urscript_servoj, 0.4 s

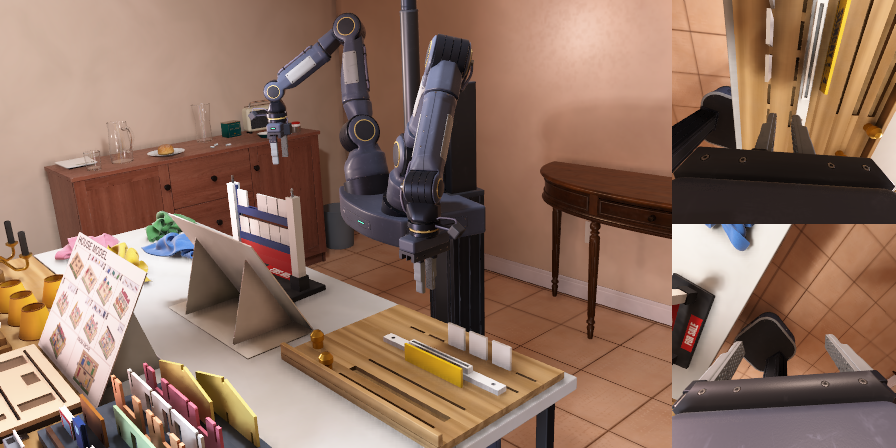R joints 4 -6 -30 120 -23 56 10, 269 -411 297, 0 0 -100, -52 -85 0, 110. L joints 77 21 17 108 154 -37 65, 227 544 160, 0 -1 -100, 95 31 0, 20. Torso joints 587. Base. Camera 865 1778 737, -32 -90 -29, -93 35 -7
servoj([0.0616, -0.0966, -0.5206, 2.0857, -0.4101, 0.9789, 0.1709]) # right
rq_move(0) # right
servoj([1.3388, 0.3652, 0.2984, 1.8890, 2.6949, -0.6418, 1.1324]) # left
rq_move(209) # left
set_torso([0.587])
set_base([0.000, 0.000, 0.0000])

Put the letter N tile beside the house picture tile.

servoj([0.0609, -0.0984, -0.5192, 2.0849, -0.4116, 0.9814, 0.1729]) # right
servoj([1.6734, 0.5500, 0.5218, 1.6695, 2.5659, -0.7188, 1.0037]) # left
set_base([0.000, 0.000, 0.0003])
